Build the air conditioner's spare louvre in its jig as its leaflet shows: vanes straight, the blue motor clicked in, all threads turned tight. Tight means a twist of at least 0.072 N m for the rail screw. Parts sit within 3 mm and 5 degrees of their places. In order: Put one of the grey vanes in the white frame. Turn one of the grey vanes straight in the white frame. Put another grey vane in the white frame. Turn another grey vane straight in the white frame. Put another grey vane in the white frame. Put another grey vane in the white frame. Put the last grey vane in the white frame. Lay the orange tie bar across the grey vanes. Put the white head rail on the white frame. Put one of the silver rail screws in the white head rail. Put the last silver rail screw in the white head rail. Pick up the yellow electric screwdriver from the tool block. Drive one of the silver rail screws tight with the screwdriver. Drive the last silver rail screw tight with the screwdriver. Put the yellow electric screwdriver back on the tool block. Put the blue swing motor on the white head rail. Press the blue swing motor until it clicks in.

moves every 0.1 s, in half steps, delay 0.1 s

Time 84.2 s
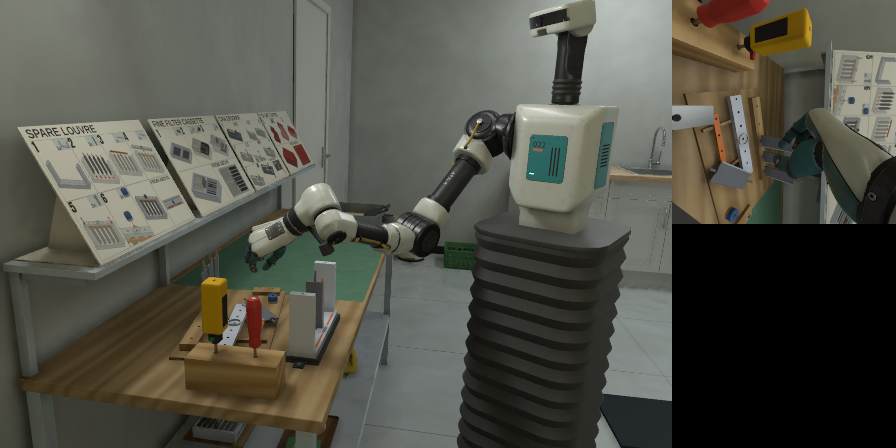C513 R454597541472578556413503451000t515536624i516558626m506544574r490541566l479539560e549581569

Rt500504500i501494500
Rt500502500
R501506513493496496500t500486500i499515499
R498520532483490485500t500475500i499526500
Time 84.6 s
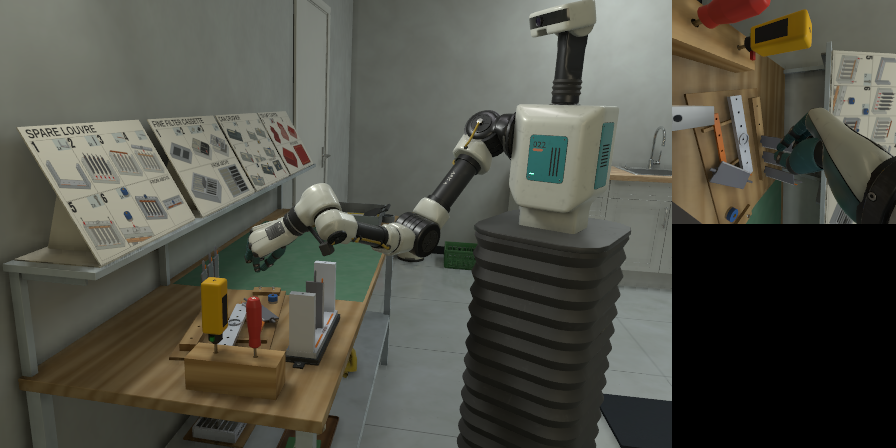C513 R454597541472579554413504450000t515537625i516555626m506544574r490541566l479539560e549582571

R496528548476486478500
R496528551474486475500i499514500
R497530549474484475500
R499530548474484475500
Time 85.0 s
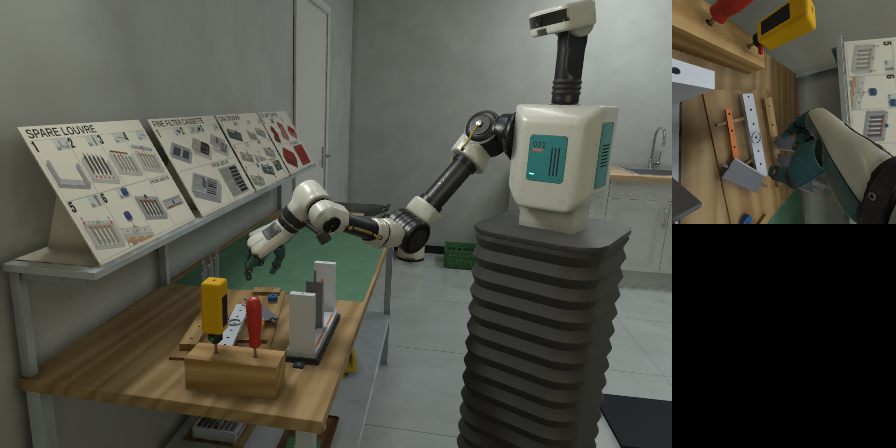C513 R453603549480589540419508442031t515515624i515579626m506544574r490541566l479539560e545583583

R502530548474484475500
R503528550474484475500
R504528551474484475500
R506528552474484475500
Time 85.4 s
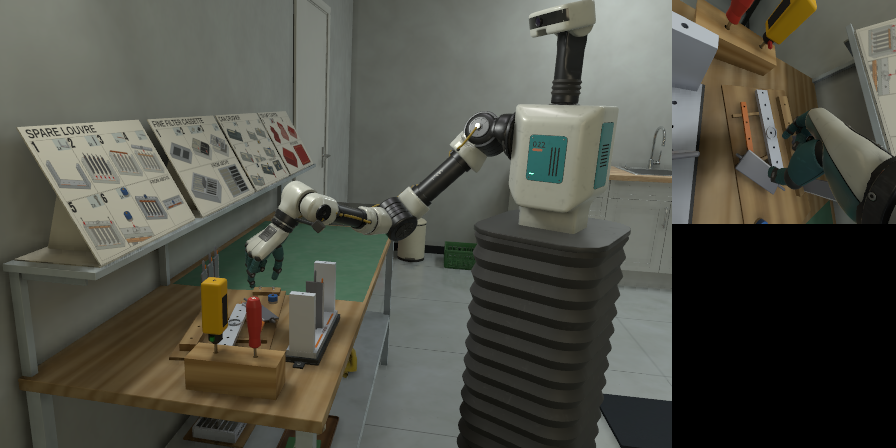C513 R453612559494598519429510430033t515514624i515579626m506544574r490541566l479539560e539578609

R510528554472486477500
R511526555471486475500
R514526558471486475500
R517526558471488478500
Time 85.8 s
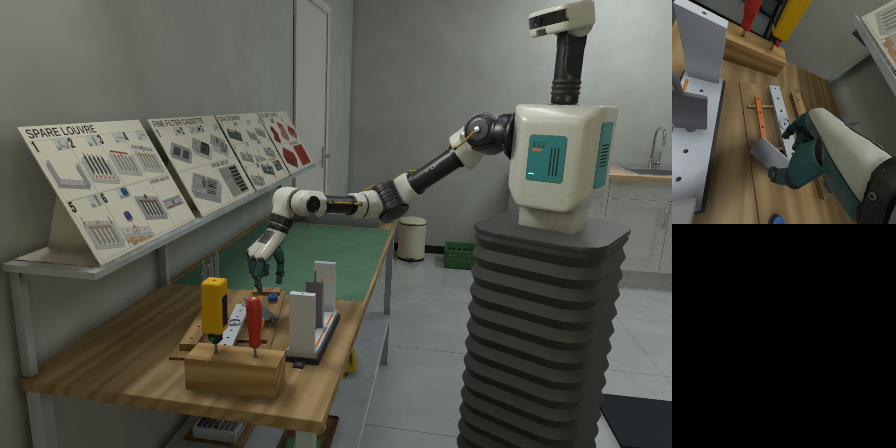C513 R456618570510599501438507422033t515514624i515579626m506544574r490541566l479539560e536568627

R523528561469490479500
R530526563469490479500
R534524564469490479500
R538522563468490481500
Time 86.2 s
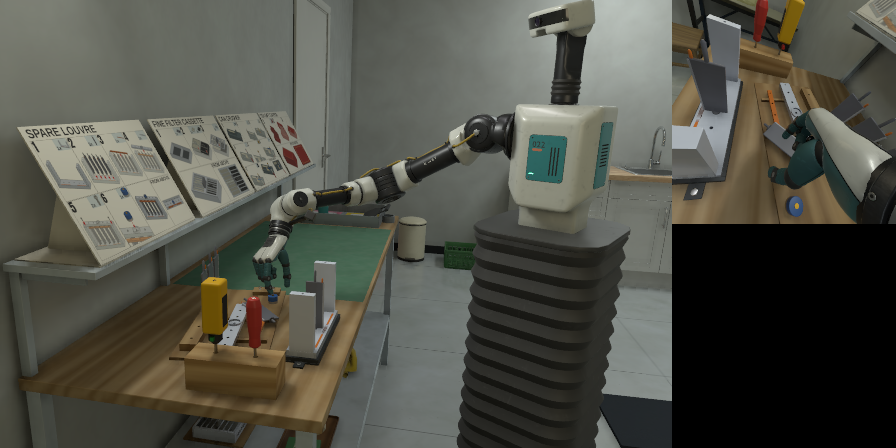C513 R462624582525595482444498417033t515514624i515579626m506544574r490541566l479539560e536559637

R533516552473494487500
R527510537480496491500
R517502517489498494500
R511498506
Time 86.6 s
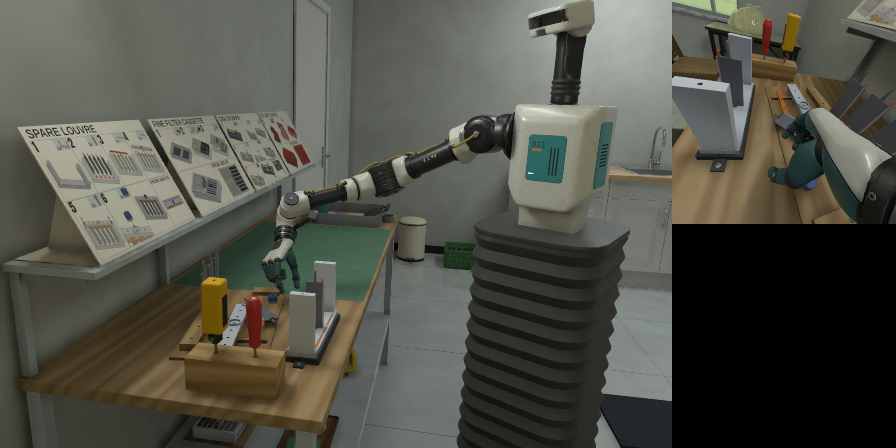C513 R467626590531590469447490416033t515514624i515579626m506544574r490541566l479539560e536557639

hold
hold
hold
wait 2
R503498497
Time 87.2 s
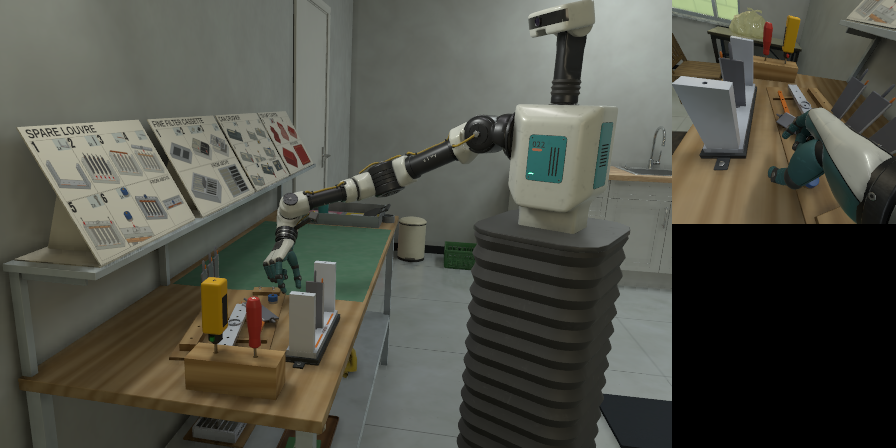C513 R467627590532589468447490416033t515514624i515579626m506544574r490541566l479539560e536557639

hold
hold
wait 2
B504502497
B511506493
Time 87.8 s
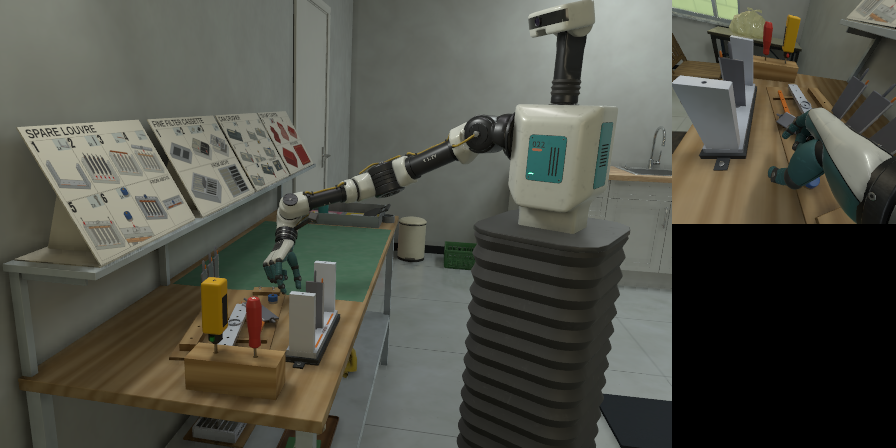C513 R467627590532589468447490416033t515514624i515579626m506544574r490541566l479539560e536557638

R502496496 B519509487
B526512483
B533516479
B540519475
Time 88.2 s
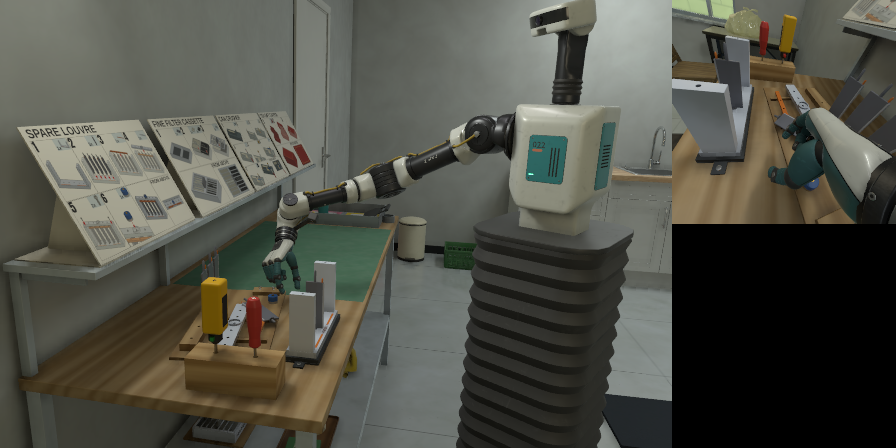C513 R466627588531589467444489418033t515514624i515579626m506544574r490541566l479539560e536557634

B544521472
B548522469
B550523467
B552524466
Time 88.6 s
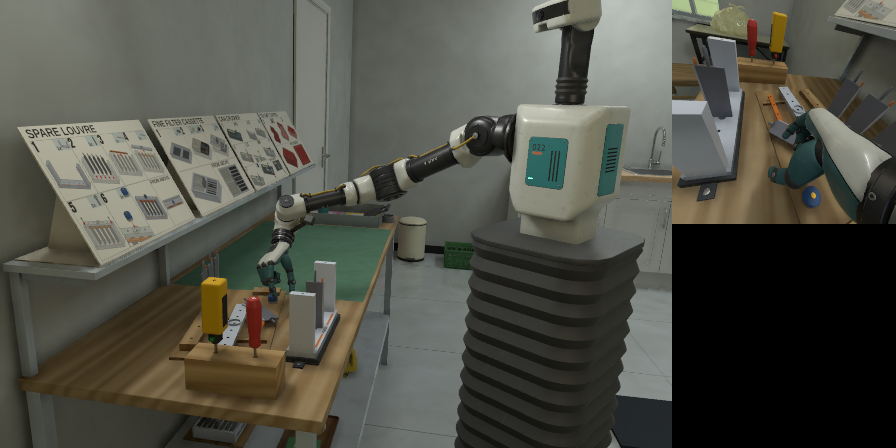C513 R462627582529589465438490422033t515514624i515579626m506544574r490541566l479539560e535557623

B553524465
B553524466
B550523468
B546522470
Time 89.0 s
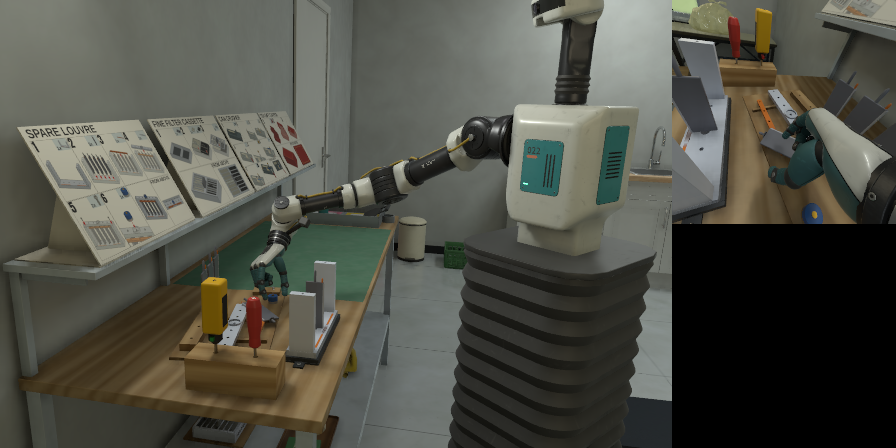C513 R456627575525589462429490430033t515514624i515579626m506544574r490541566l479539560e533557606

B543520472
B538518475
B531515480
B525512484
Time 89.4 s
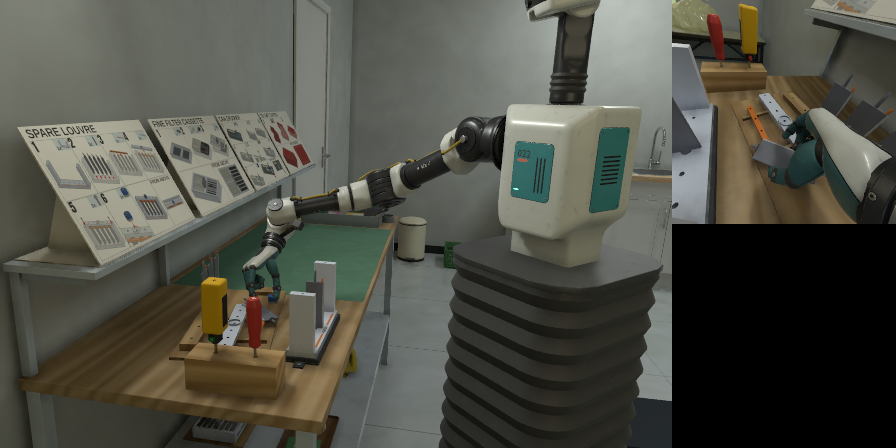C513 R451627570522589460424490436033t515514624i515579626m506544574r490541566l479539560e531557596

B518508488
B509505493
hold
hold
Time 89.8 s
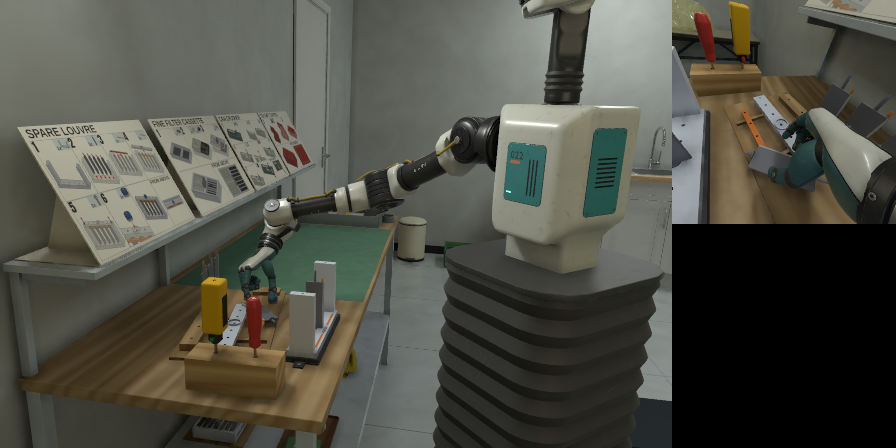C513 R449627569521589460422490438033t515514624i515579626m506544574r490541566l479539560e530557593

hold
hold
hold
hold
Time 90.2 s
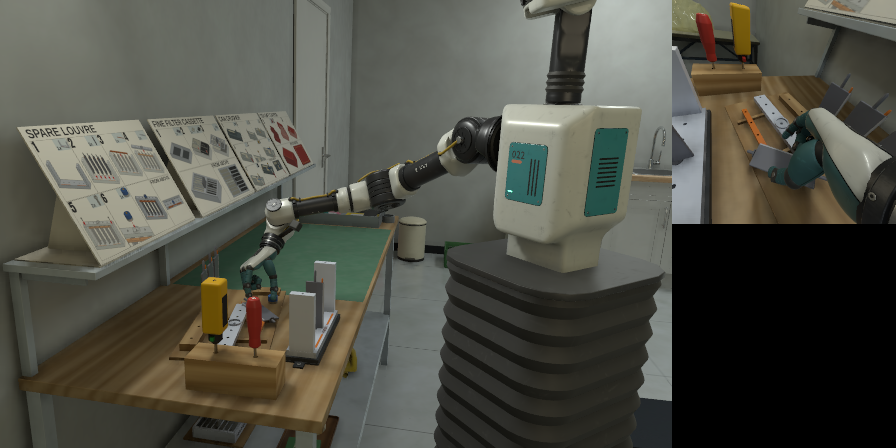C513 R450627569520589460422490438033t515514624i515579626m506544574r490541566l479539560e531557593

hold
hold
hold
R504494499
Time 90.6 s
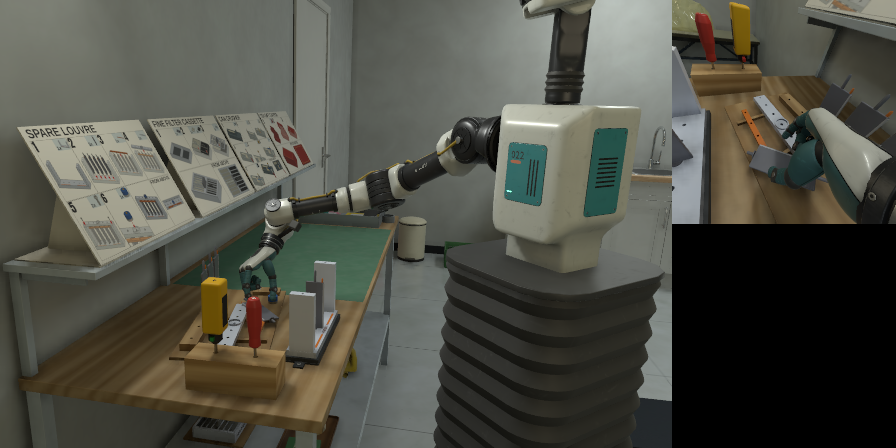C513 R450627569520589460422490438033t515514624i515579626m506544574r490541566l479539560e531557593

R506494500
hold
hold
hold
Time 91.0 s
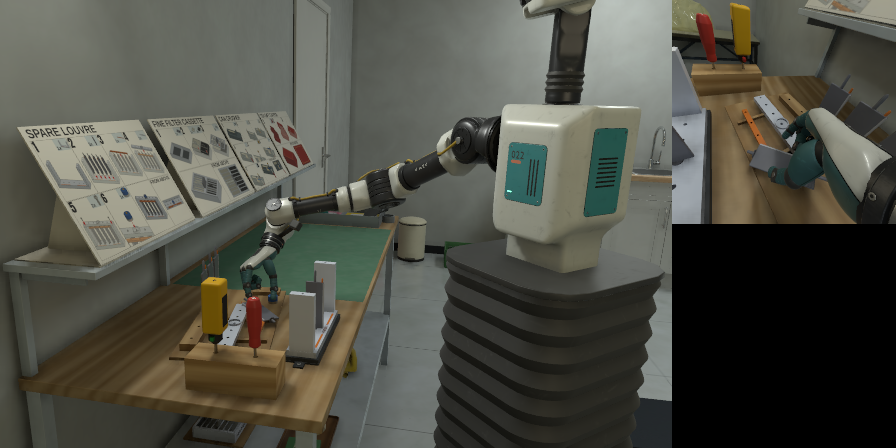C513 R450627570520589460422490438033t515514624i515579626m506544574r490541566l479539560e531557593

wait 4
R496510510499500501500
R488524517494500503500
R491534511
R497534500
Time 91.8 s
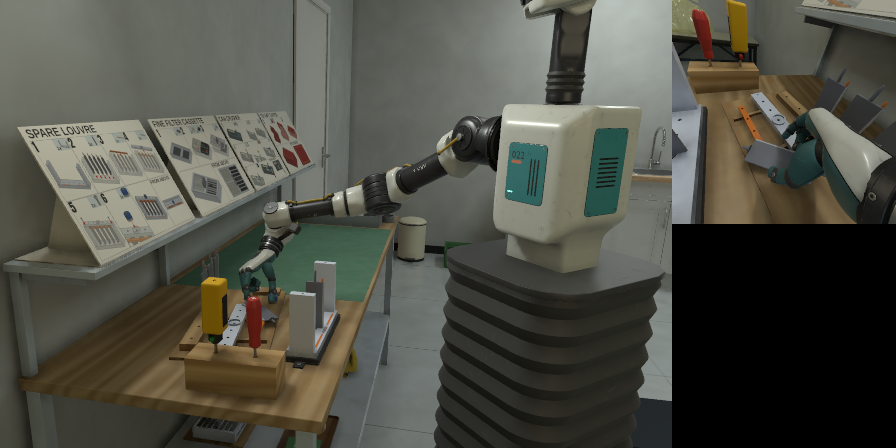C513 R448630572519588457422487438033t515514624i515579626m506544574r490541566l479539560e528559589

R503528497
R504516496
R506506497
hold
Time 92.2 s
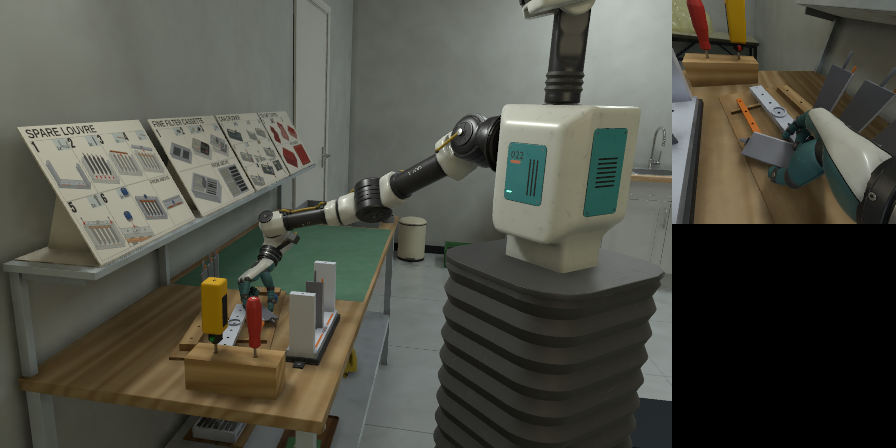C513 R448636572519588457422487438033t515514624i515579626m506544574r490541566l479539560e521562581

hold
hold
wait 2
R509492495
hold
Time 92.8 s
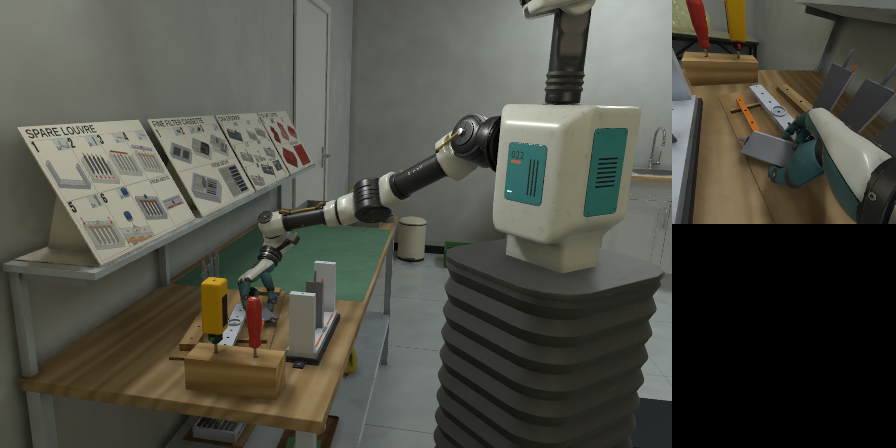C513 R448636572519588457422487438033t515514624i515579626m506544574r490541566l479539560e521562580

hold
hold
hold
Rt500507500i500494500
hold
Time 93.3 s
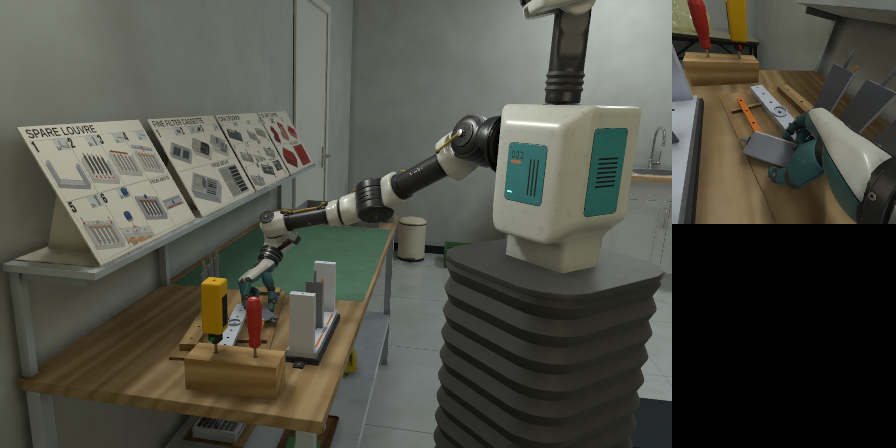C513 R448636572519588457422487438031t515515624i515579626m506544574r490541566l479539560e523563582

Ri500494500
Rt500502499i500496499
Rt500509499i501489498m500500499r500500498l500500498
Rt501515497i502483496m500500497r500500497
Rt501519496i502482496l501500497
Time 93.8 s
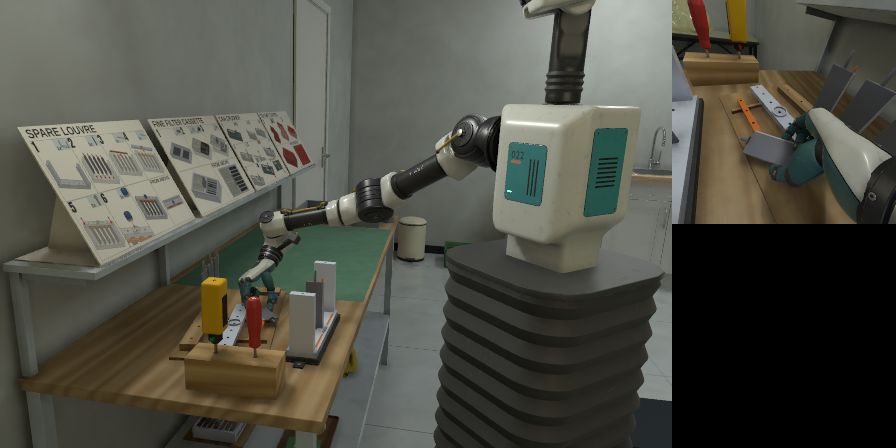C513 R448636572519588457422487438027t515518624i515575625m506543574r490541566l479539560e523563582

Rm500500497r499500497l501501497
Rm500500497r499500497
Rm500500497l500500498
Rm500500497r500500497l500500498
R504492496
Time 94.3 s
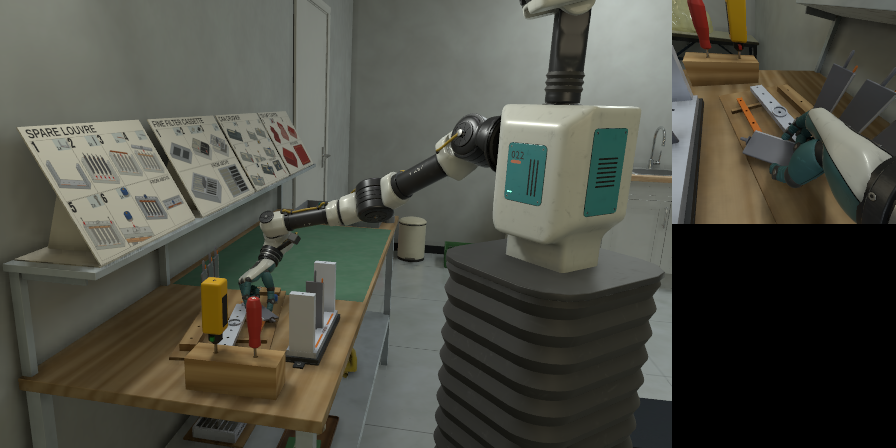C513 R448636572519588457422487438025t515519624i515574625m506544568r490541560l479540555e523563582

R504482499t502518497m500500497r500501497l500501498
R504472499
R506466497m501500497r500501498l500501498
R504464496
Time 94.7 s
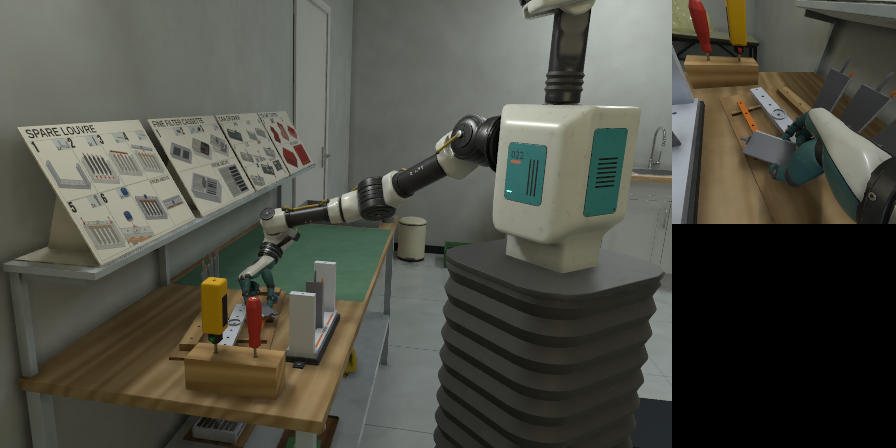C513 R448632572519588457422487438025t515519624i515574625m506544565r490541558l478541553e526561586

R504468496
R504478496m500501499r500501499l500501499
R504488496
hold
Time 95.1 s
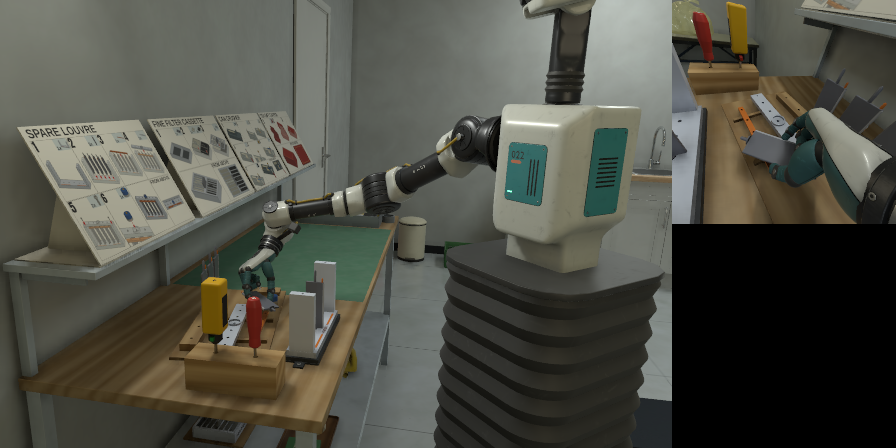C513 R449628572519588457422487438025t515519624i515574625m507544563r490542557l478542551e528559589

hold
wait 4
R501496499
hold
hold
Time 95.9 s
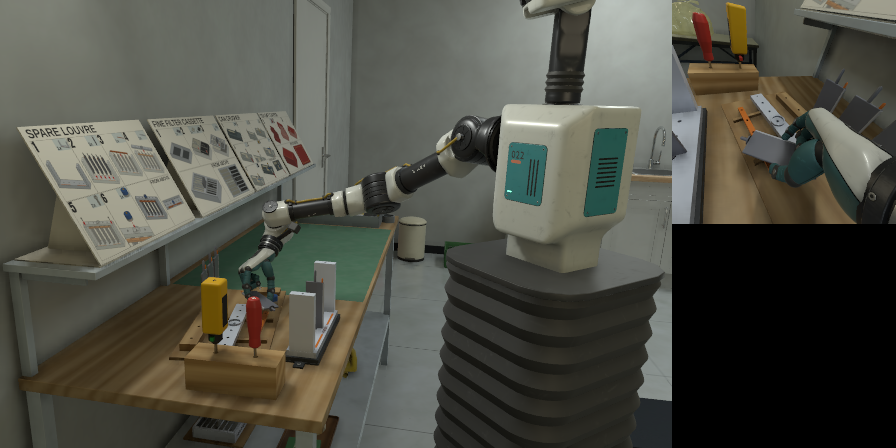C513 R448628572519588457422487438026t515519624i515574625m507545563r490542556l478542551e527559589

hold
R498488486505492511500
R489480474508484523500
R485474467509478530500
R485474467509478530500
